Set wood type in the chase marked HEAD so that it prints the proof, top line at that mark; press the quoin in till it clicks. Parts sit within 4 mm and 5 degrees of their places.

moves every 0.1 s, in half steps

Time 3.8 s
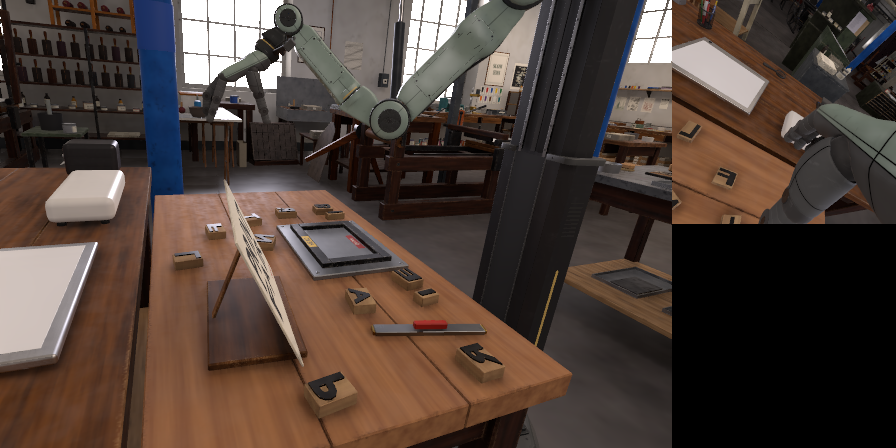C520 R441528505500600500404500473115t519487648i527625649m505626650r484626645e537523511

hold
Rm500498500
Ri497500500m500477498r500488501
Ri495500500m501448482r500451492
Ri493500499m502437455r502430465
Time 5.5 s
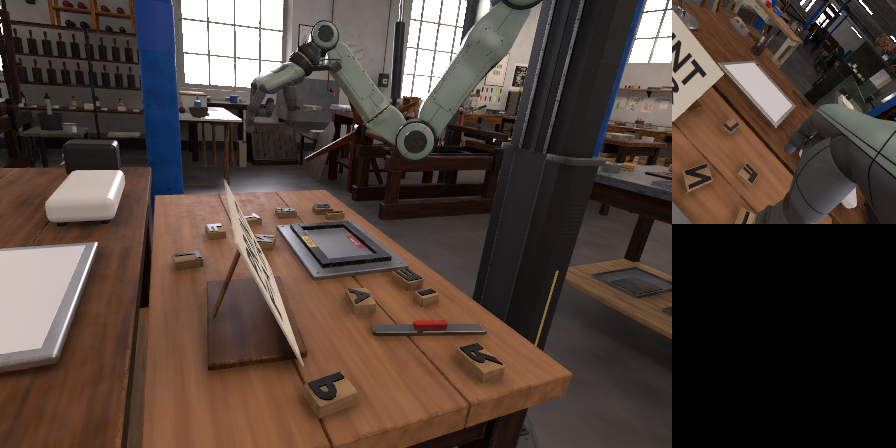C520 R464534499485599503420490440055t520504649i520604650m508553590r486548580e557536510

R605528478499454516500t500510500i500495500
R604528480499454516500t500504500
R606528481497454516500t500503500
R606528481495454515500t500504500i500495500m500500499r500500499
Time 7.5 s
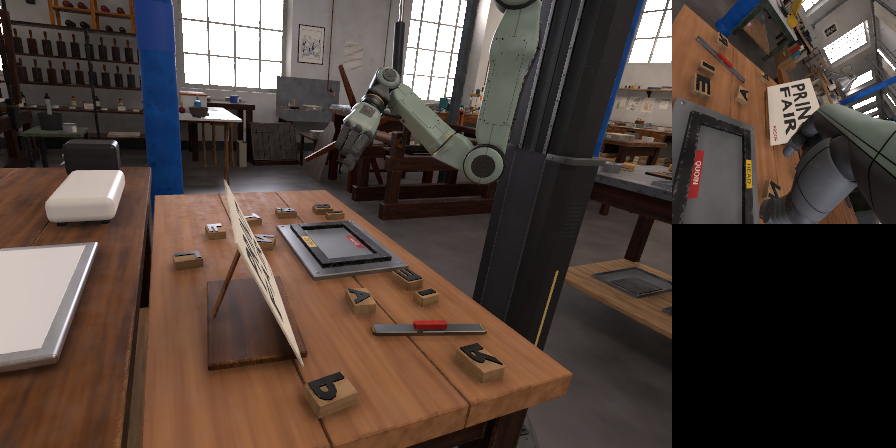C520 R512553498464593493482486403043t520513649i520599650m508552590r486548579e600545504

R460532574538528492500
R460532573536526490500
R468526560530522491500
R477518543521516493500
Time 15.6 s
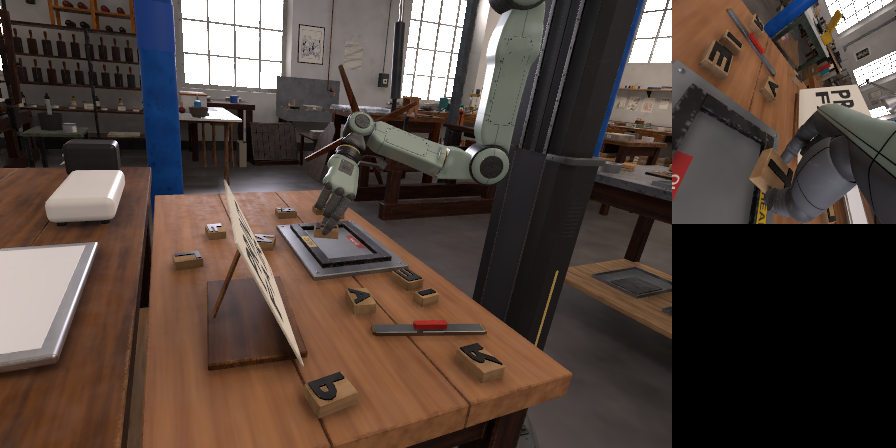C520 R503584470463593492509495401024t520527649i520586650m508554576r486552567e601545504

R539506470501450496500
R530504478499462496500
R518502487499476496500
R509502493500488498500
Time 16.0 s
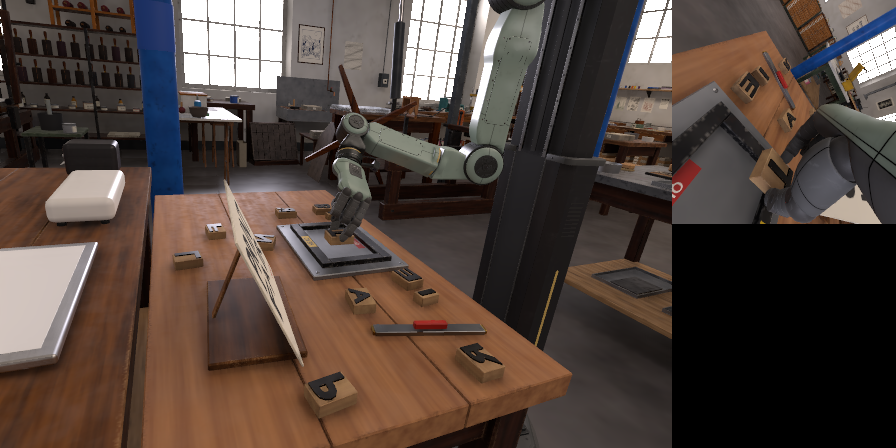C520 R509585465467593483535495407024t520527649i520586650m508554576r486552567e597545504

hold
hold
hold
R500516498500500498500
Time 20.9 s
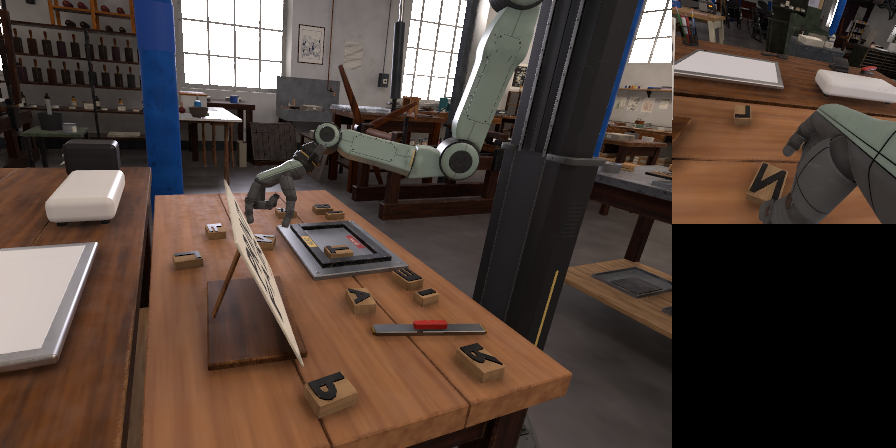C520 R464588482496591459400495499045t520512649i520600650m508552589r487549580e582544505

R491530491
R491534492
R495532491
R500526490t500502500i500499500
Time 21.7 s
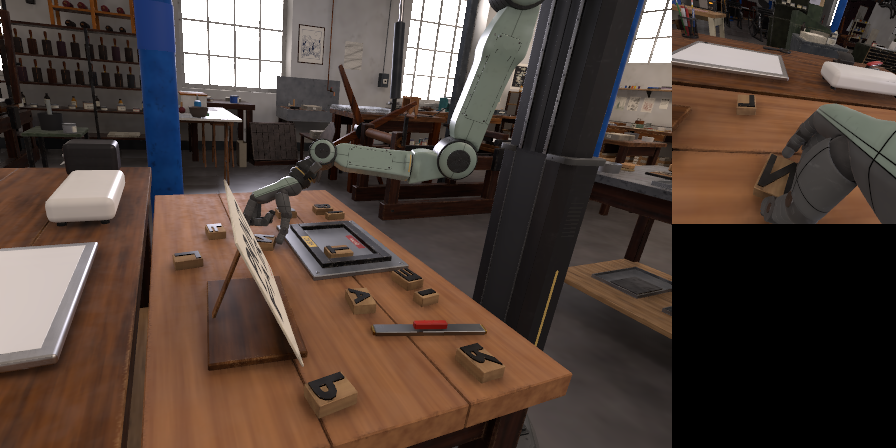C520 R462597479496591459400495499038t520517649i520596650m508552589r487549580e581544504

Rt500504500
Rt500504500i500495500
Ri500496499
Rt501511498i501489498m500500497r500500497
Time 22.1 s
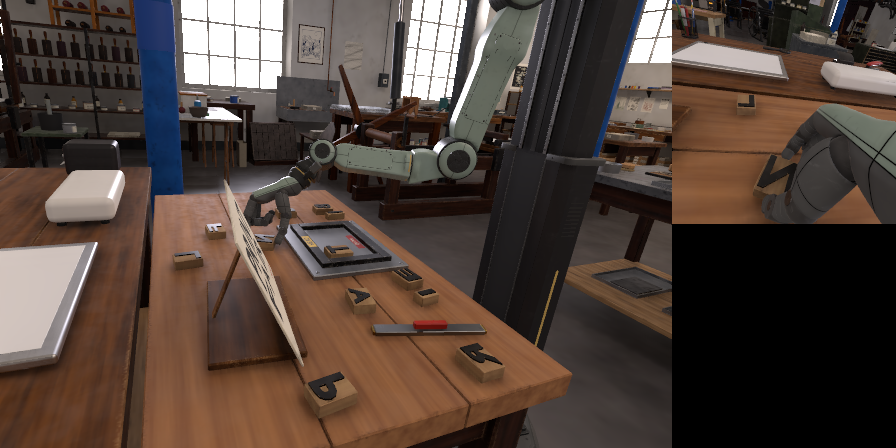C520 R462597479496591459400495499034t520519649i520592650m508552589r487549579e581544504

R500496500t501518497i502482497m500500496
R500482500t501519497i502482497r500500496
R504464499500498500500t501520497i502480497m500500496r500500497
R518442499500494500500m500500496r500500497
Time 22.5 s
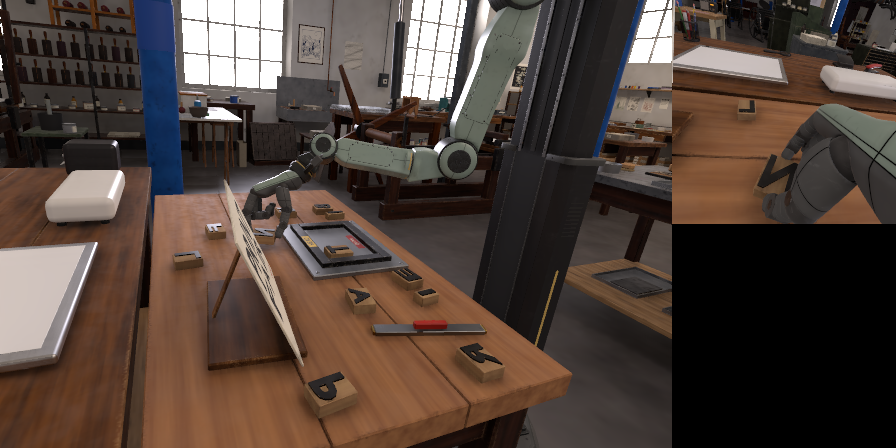C520 R462593479496591459400495499032t520520649i520591650m508552585r487549575e581544504

R535430498500490500500m500500496r500500497
R563450496500482500500m500500496r500501497
R588482494500476500500
R598502494498472498500m500500496r500501497
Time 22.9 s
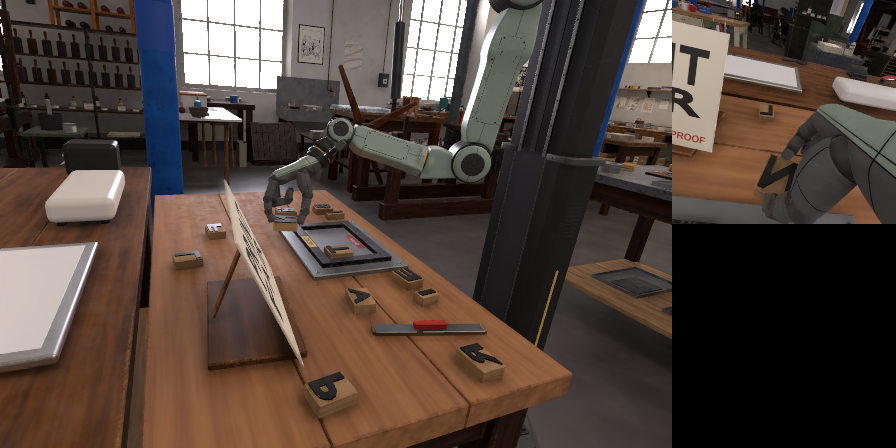C520 R479583478501591460401494484033t519520649i520591650m508552579r487550571e590545504

R600506494498472498500
R596506493500472500500m500501497r500501497
R590506492500474500500
R572504493498480498500
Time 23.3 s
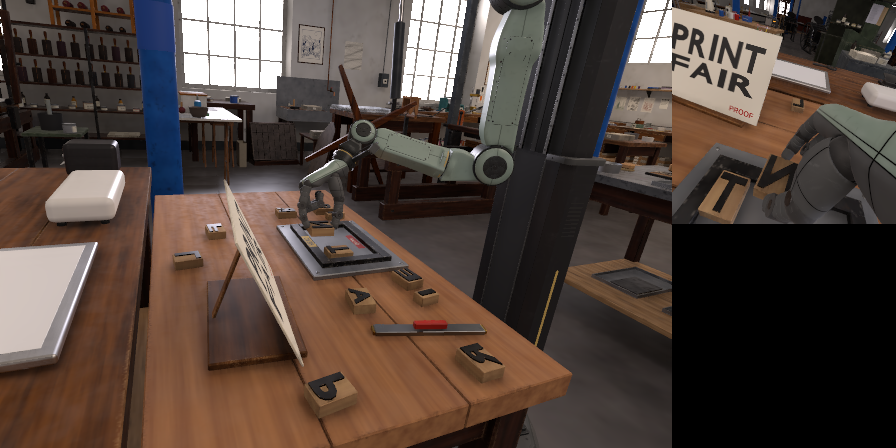C520 R499584476509591461406494466033t519520649i520591650m508553576r486551568e604545503

R549504496498486498500
R525504498
hold
R500500500500498498500
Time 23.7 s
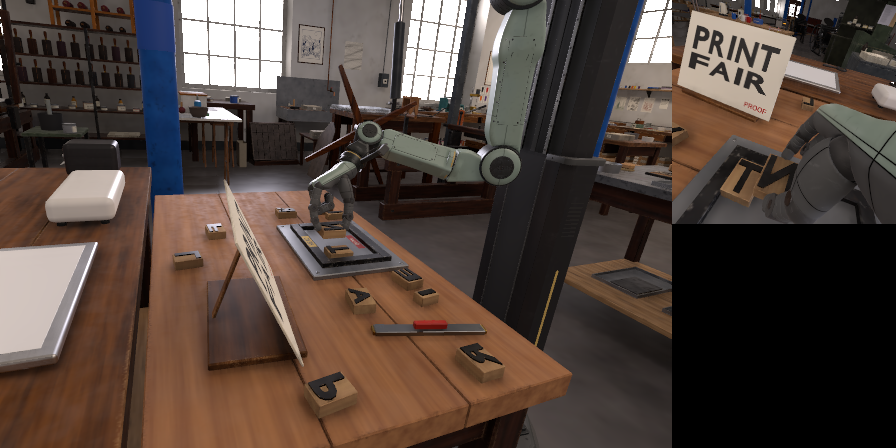C520 R504585476511591461408495462033t519520649i520591650m508553576r486551568e609545503

hold
hold
R498512500
R496524499500498498500
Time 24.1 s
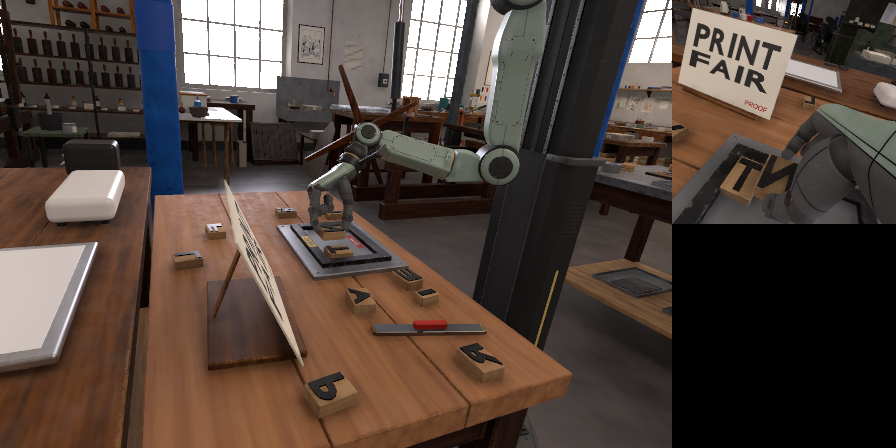C520 R504586476512591461408495461033t519520649i520591650m508553576r486551568e608545503

R498530500
R500532500
R500526498
R499518494t501515498i502486498r500501500
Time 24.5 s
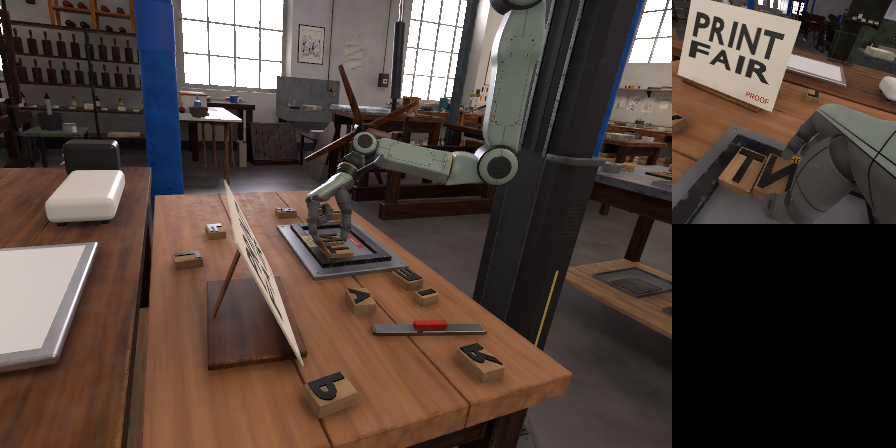C520 R503593475513591461408496460033t519520649i520591650m508553576r486551568e607545503

R499512494t500505500i500495500r500501500
R500506498t500499500i500501500r500499500
Rr500499500
Ri500501500
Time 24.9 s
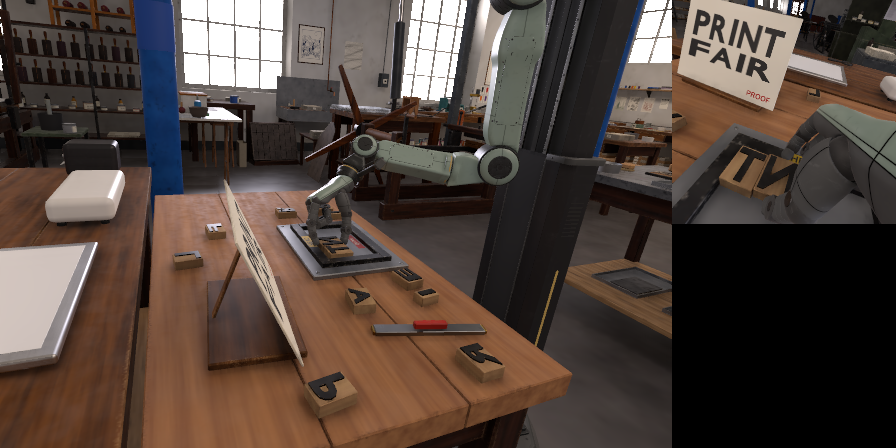C520 R504594475513591461408496460036t519518649i520592650m508553576r486551568e607545503

R500502500t501500500i500501500
Rt500498500i500503500
Rt500496500i500505500
Ri500506500
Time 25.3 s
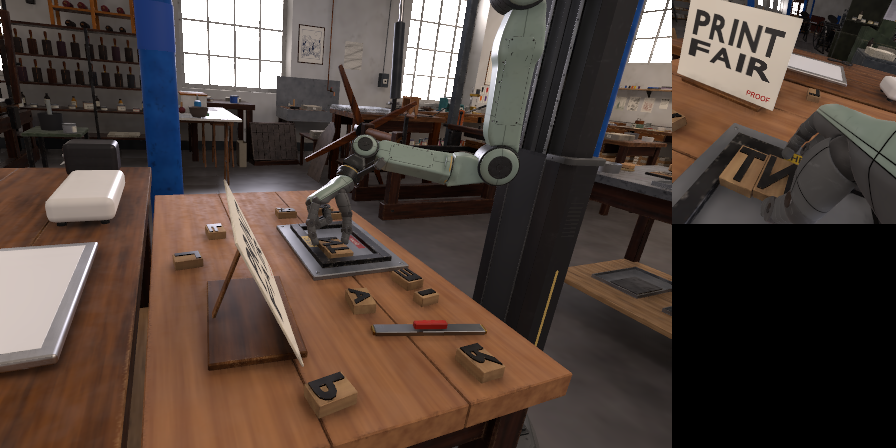C520 R504594475513591461408496460040t519515649i520595650m508553576r486551568e608545503

R500500500t500499500
R500490500i499503500
R500476500
R500464500i500499500m500499506r500499505
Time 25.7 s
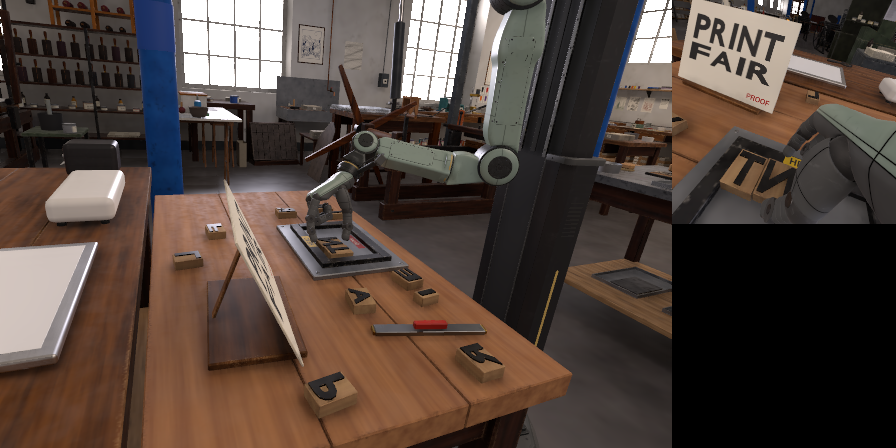C520 R504592475513591461408496460042t519515649i519599650m508553576r486551568e608545503

R499460504t500498500i500501500m500498509r500499506
R501468533t500497500m500498509r500499507
R502482565500498500500m500500507r500499506
R504492590502498500500t500499500m500501505r500499505
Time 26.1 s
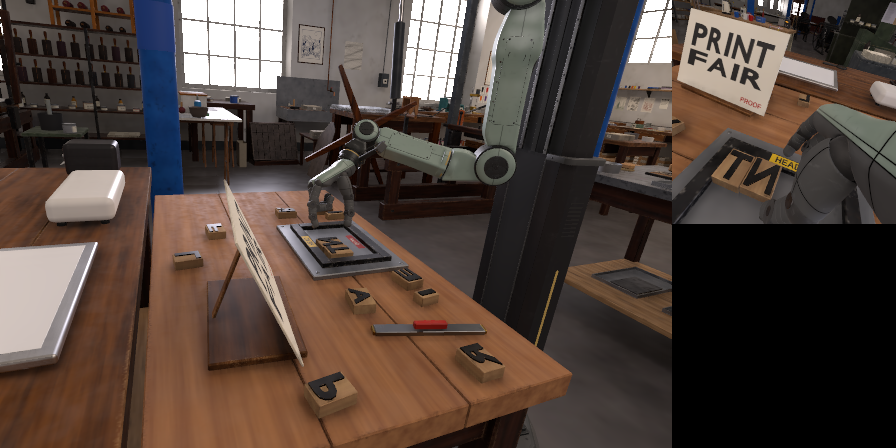C520 R504585482512591461408496460044t519512649i519600650m508551586r487549576e606545502

R504500602502498500500
R505502606502498500500r500500502
R505504608502496500500
R505504608504496501500
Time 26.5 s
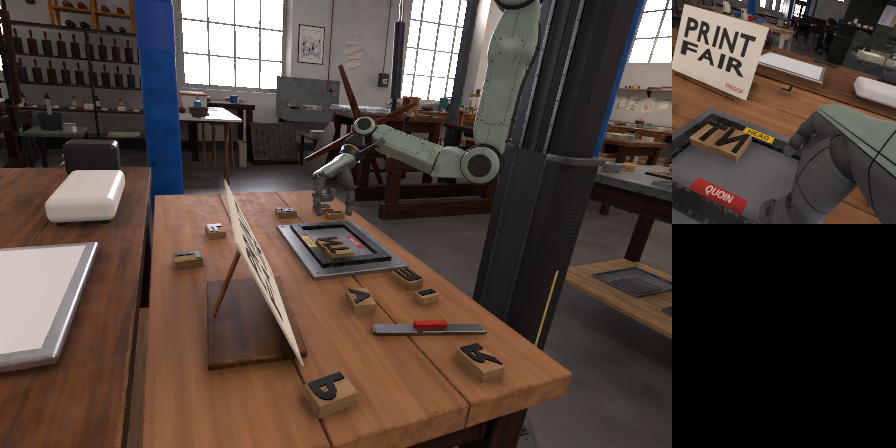C520 R505585505512592462409495459045t519512649i519600650m508552589r487548579e600545504

R505504608504496501500
R503502606
R503502608504498501500
R505504606504496501500
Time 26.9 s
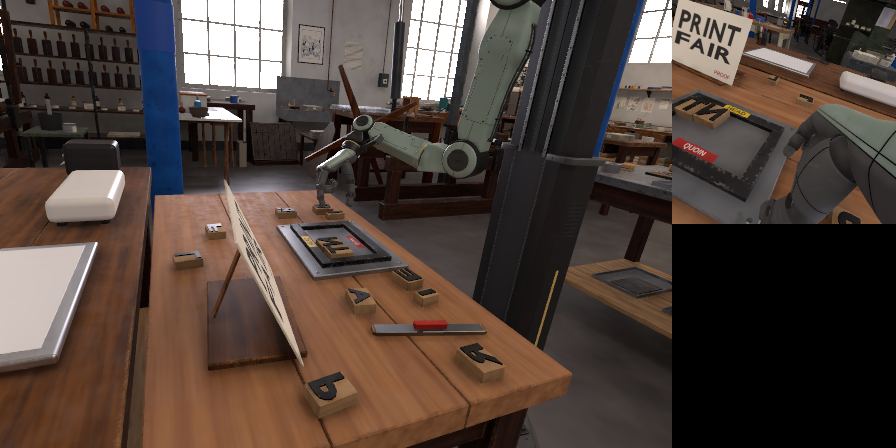C520 R507586532511593464410494457045t519512649i519600650m508552589r487549580e591545512

R504504600
R502502577504498501500
R502500553
R502500527
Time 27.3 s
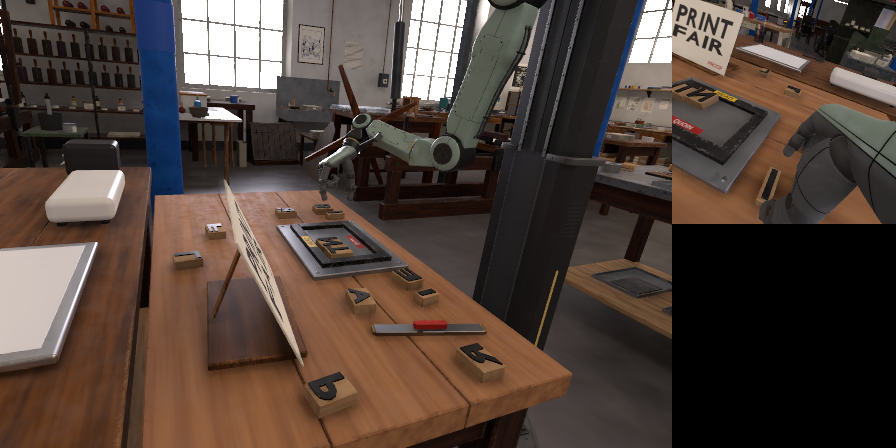C520 R507586547511593465411494456045t519512649i519600650m508552589r487549580e584543521

hold
hold
hold
R497512495
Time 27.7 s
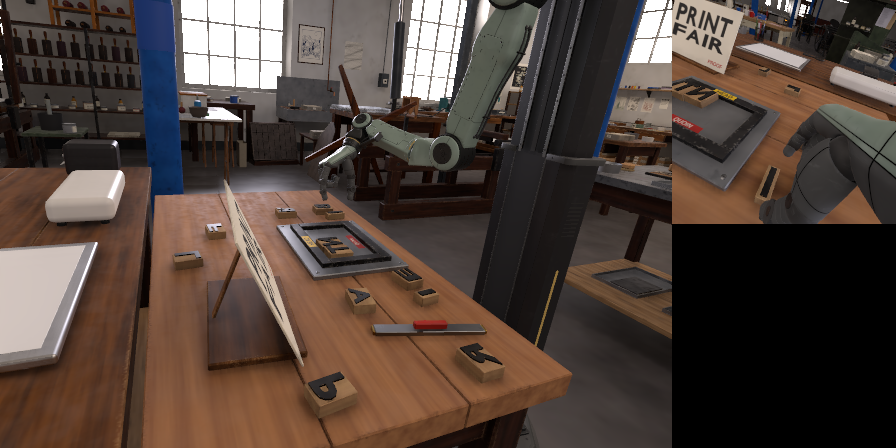C520 R507586547511593466411495455045t519512649i519600650m508552589r487549580e584543522

R495526491500498500500
R494534489
R494534489
R498532489
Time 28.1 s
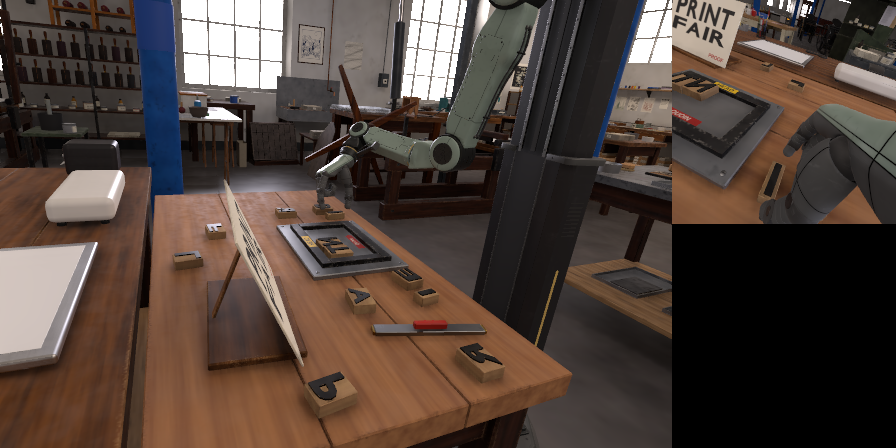C520 R506594545512593466411495454045t519512649i519600650m508552589r487549580e584543521

R502526490t500502500i500498500
R503518492t500505500i500495500
R503510496
R500504498t500505500i500495500
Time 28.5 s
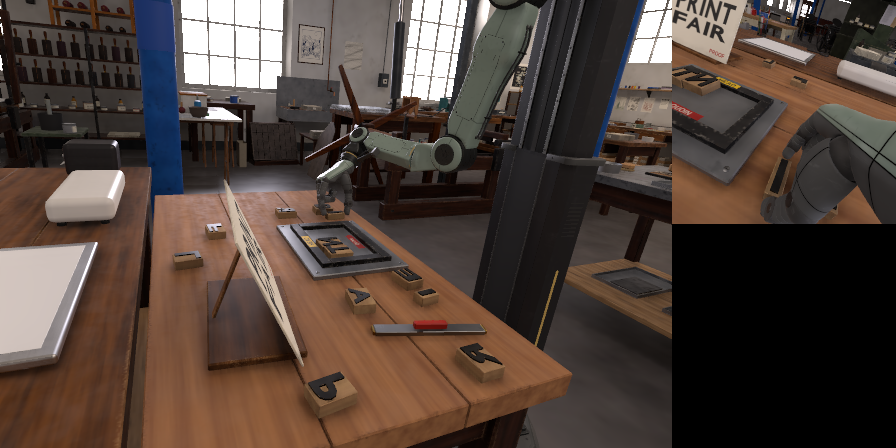C520 R507597543512593466411495454038t520516649i519595650m508552589r487549580e585543520

Rt500504500i500495500
R500500500t500504500i500495500
Rt500500499i500499500
Rt500507499i501493499m500500499r500500499
Rt501515498i502485498m500500496r500500496
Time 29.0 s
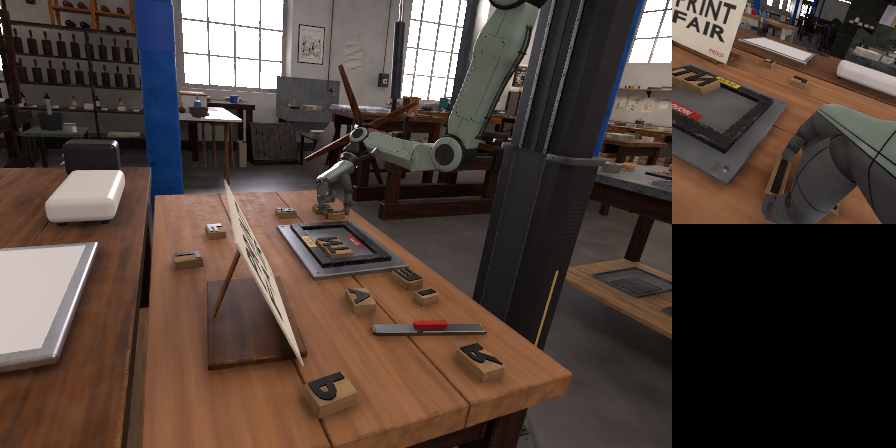C520 R507597543512593466411495455034t519519648i520592650m508552589r487549579e585543520

R500496500t501519498i502481497
R500480498t502519497m500500496r500500496
R499460492t501521497i502481497m500500496r500500497
R498440473t502521497m500500496r500500497
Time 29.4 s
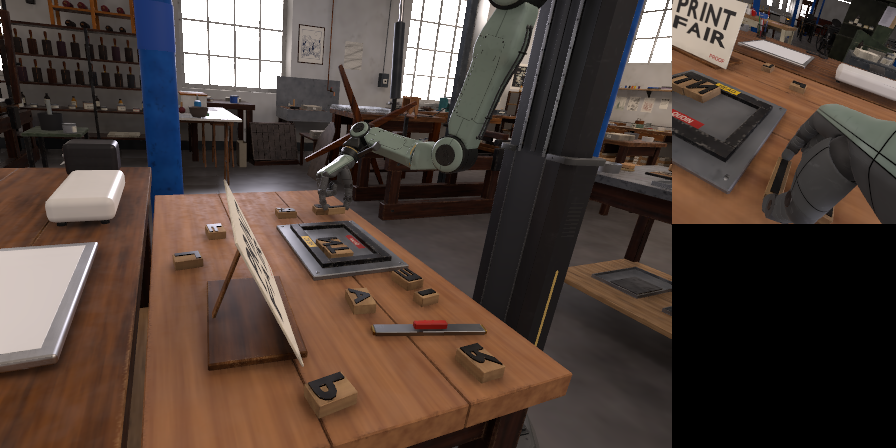C520 R506591542512593466411495455033t519520649i519591650m508552583r487549574e585543519

R496432449500502500500m500500496r500501497
R492456422
R492486399498502498500i503480496m500500496r500501497
R491500391498504500500
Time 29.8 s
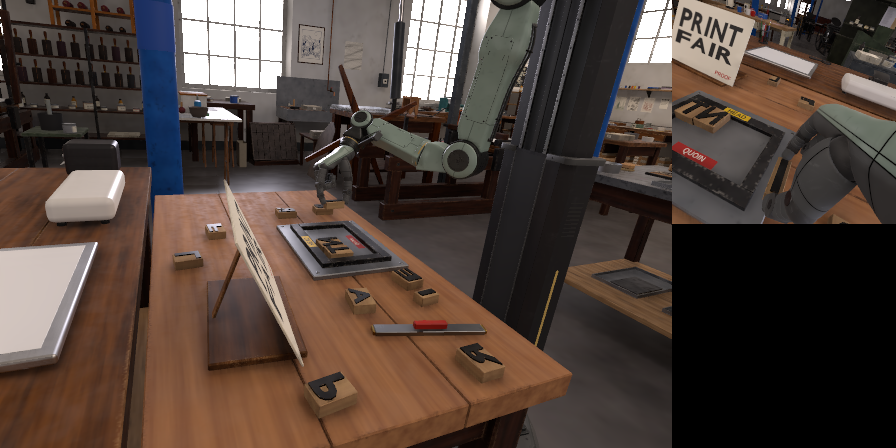C520 R505583524512593466410496456033t520520649i519591650m508552578r487550570e590545511

R489504391m500501497r500501497
R491506391498504500500
R491504393498506500500
R491504395t501520497m500501499r500501499
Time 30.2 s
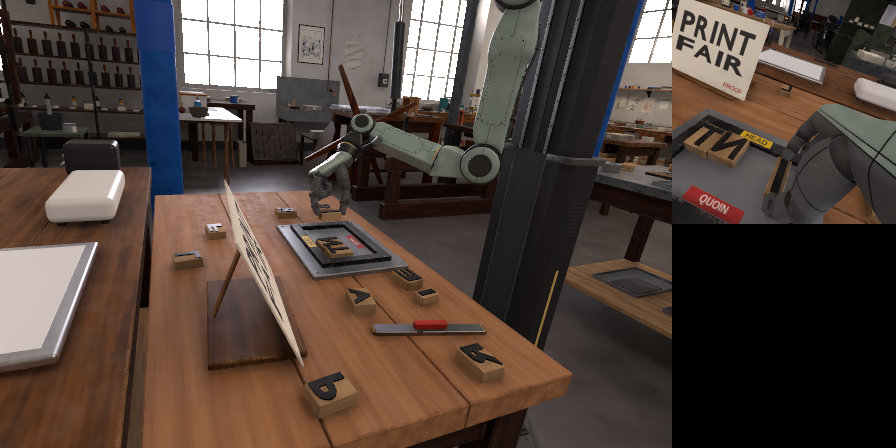C520 R502584500511593466409496459033t520520649i520591650m508553576r487551568e599545504

R492506399500504502500
R492504422
R494502446498502502500
R498502473
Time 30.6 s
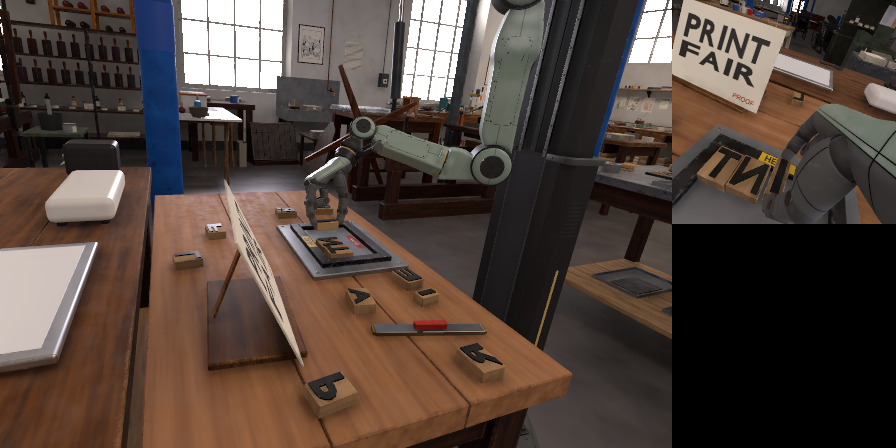C520 R501585484510593466408496460034t520520649i520591650m508554575r487552567e604545503

R499502492498502502500
hold
hold
R498512502
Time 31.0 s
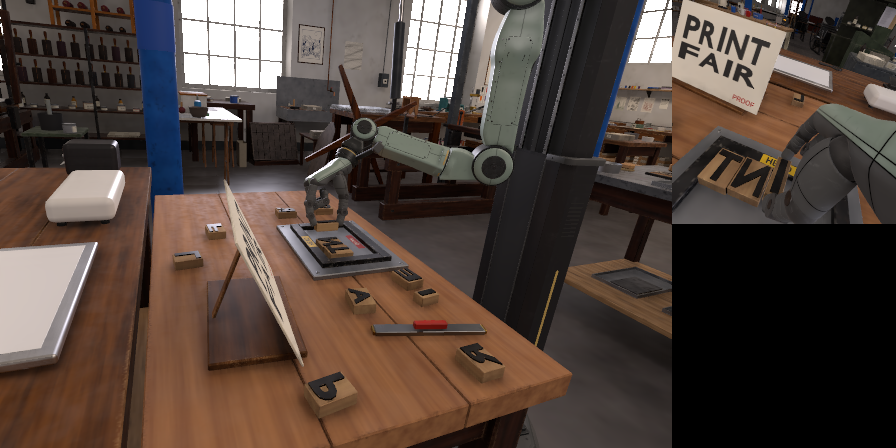C520 R501585484510593465408495461034t520520649i520591650m508554575r487552567e605545503

R498524502498502500500
R498530500
R500532498
R501526496
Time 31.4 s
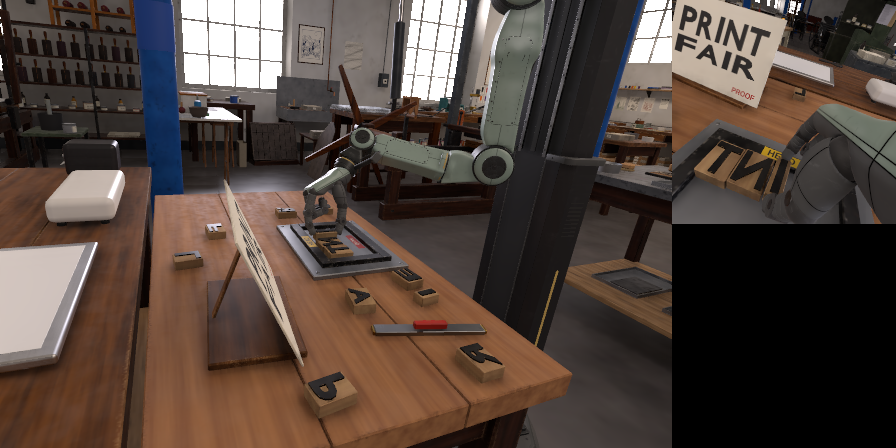C520 R500591484510593464408495462034t520520649i520591650m508554575r487552567e605545503

R499518496t501515498i502485498
R499512496t500505500i500495500
R500508498t500499500i500501500
hold
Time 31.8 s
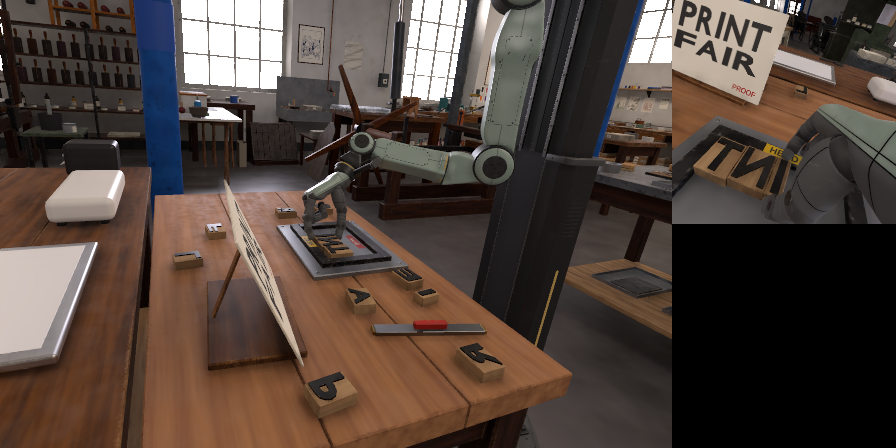C520 R500594483509593464408494462036t519518649i520592650m508554575r487552567e605545503

Ri500501500
Rt500500499i500501500
Rt500498500i500503500
Rt500496500i500505500
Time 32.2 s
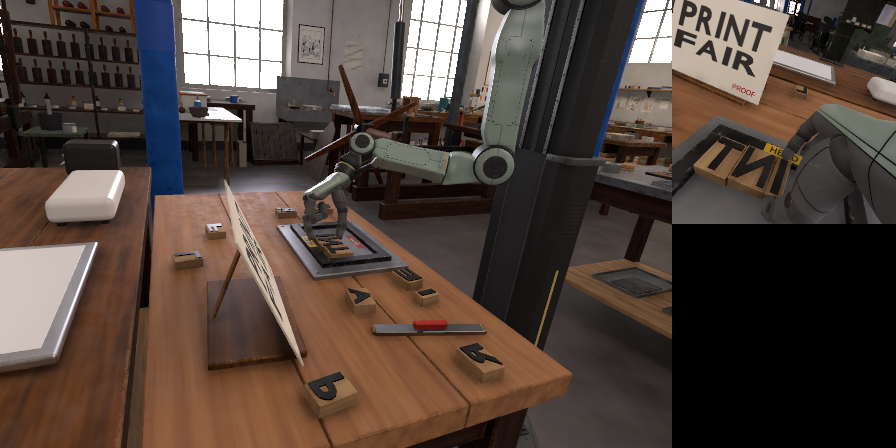C520 R500594483509593464408494462039t519516649i520594650m508554575r487552567e605545503

Ri500505500
R500498498i500504500
R500488498t501500500i500503500
R500476500t500501500i499500500m500499504r500499503
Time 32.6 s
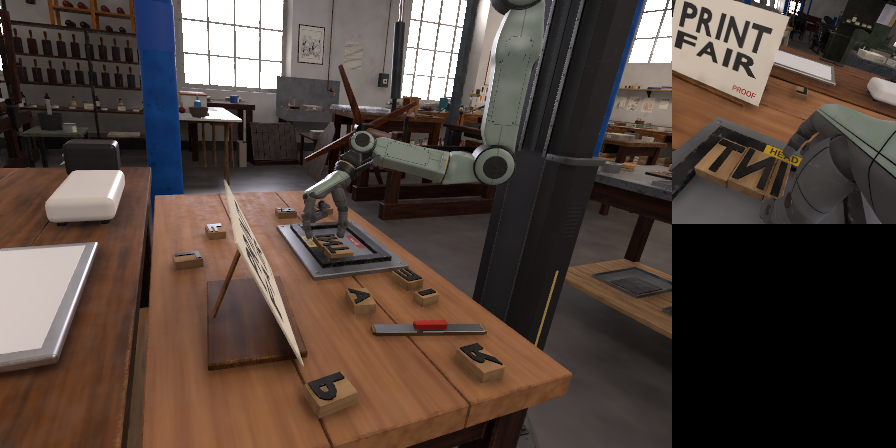C520 R500592483509593464408495462043t520514649i520598650m508554576r487552567e605545503

R500464500i500499500m500498508r500499506
R497460504502502500500t500502500i500498500m500499513r500497512
R487468518508516503500t500501500i500499500
R478480535515534505500t500506500i500494500m500500505r500499504
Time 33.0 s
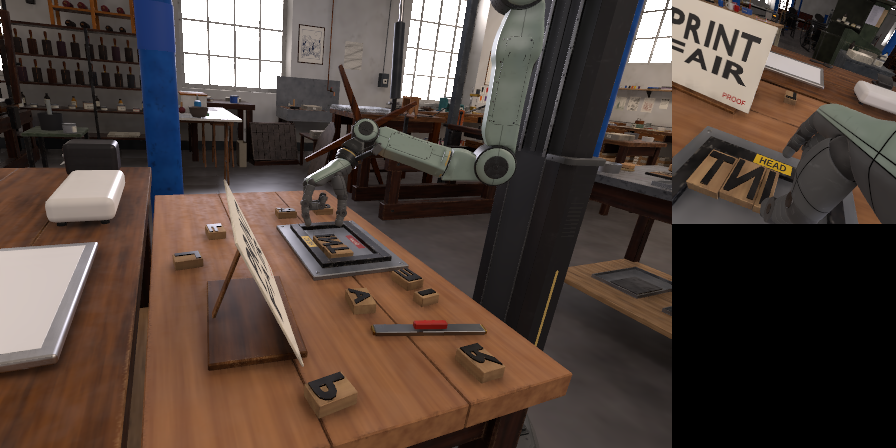C520 R498585486505595468405495470040t520515649i519597650m508553589r487548579e606545503

R472490546522544504500t500501500i500499500m500500502r500500501
R467498551524550504500t500503500i500497500
R465502553524550502500t499500500i500501500
R463502553527550498500
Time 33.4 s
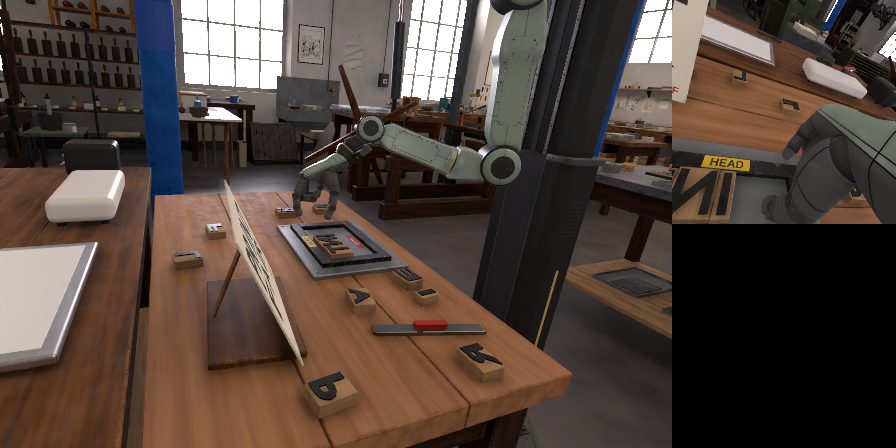C520 R491585498495599485400496506036t519518649i519594650m508552590r487548579e609545503

R461502554527550496500
R461502554525552494500t501500500
R459502554526552492500
R459502554526552490500
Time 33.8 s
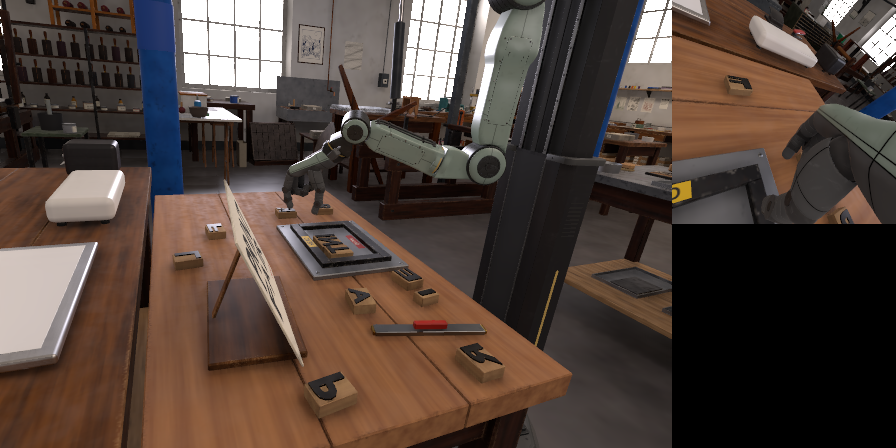C520 R482585511499600504410497543036t520518649i519594650m508552590r487548579e599545504

R457504556524552488500
R456504558523552483500
R456502558521552481500
R457502556519550481500
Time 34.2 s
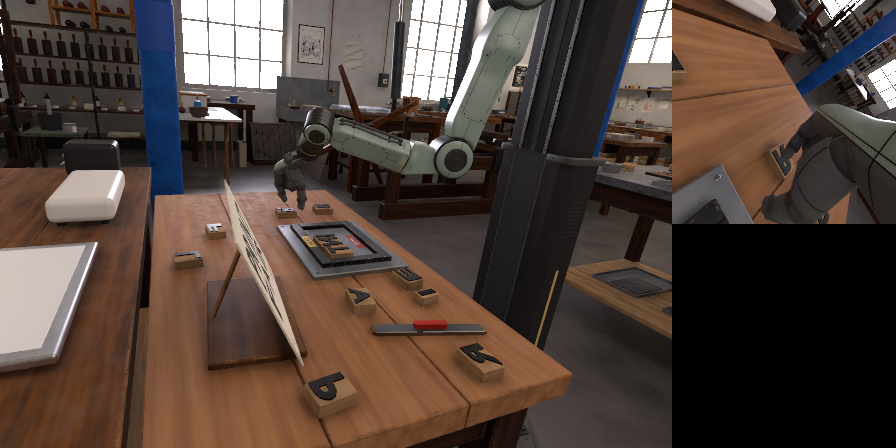C520 R474586524515597517433498574036t520518649i519594650m508552590r487548579e577543502

R461502550515546482500
R466502547513542484500
R469502544511536484500
R474500534507528485500
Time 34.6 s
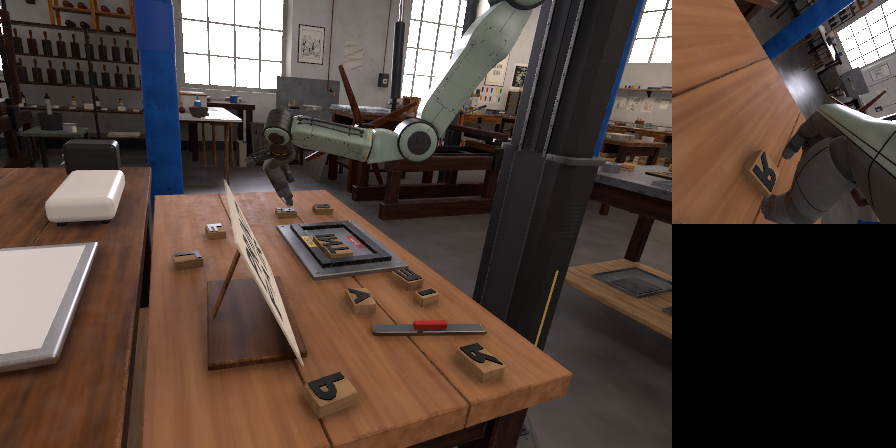C520 R467586535533593517458498591036t520518649i519595650m508552590r487548579e553534502

R482500523504520490500
R492500513503510496500
hold
hold
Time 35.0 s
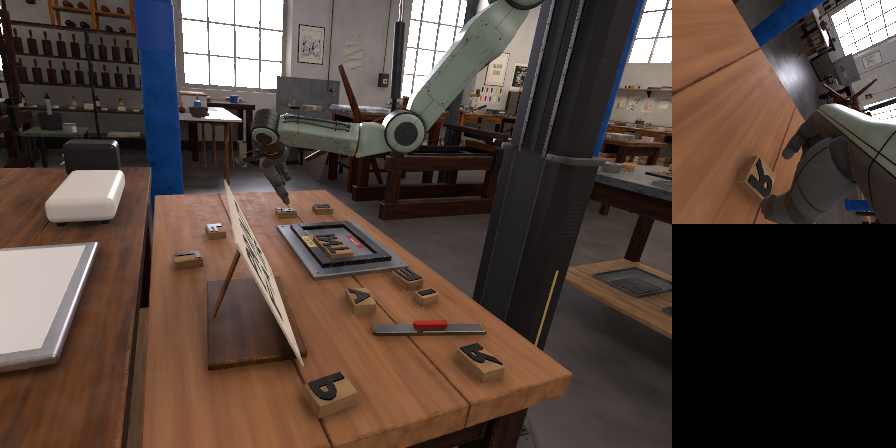C520 R466586537537591516464498593036t520518649i519594650m508552590r487548579e545529502

hold
R503512505500498500500
R507526509500496500500
R506534511
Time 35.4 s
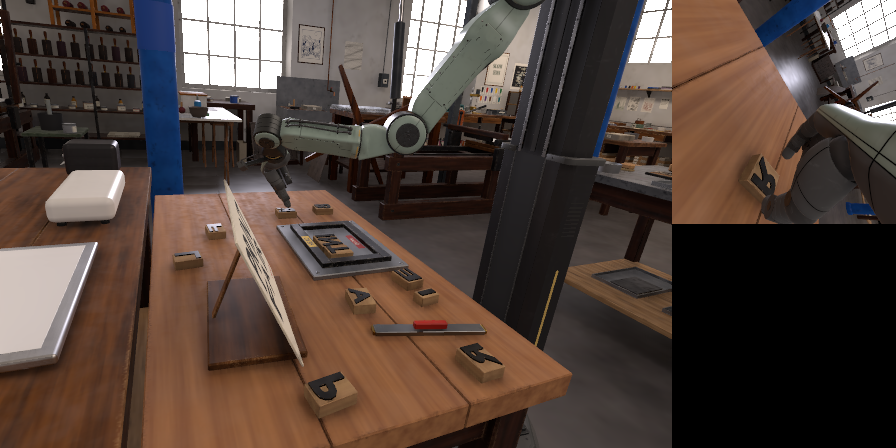C520 R467590538537591517463498593036t520518649i519594650m508552590r487548579e546530503

R504534511
R505530509
R507526505t500502500i500498500
R508518503t500505500i500495500
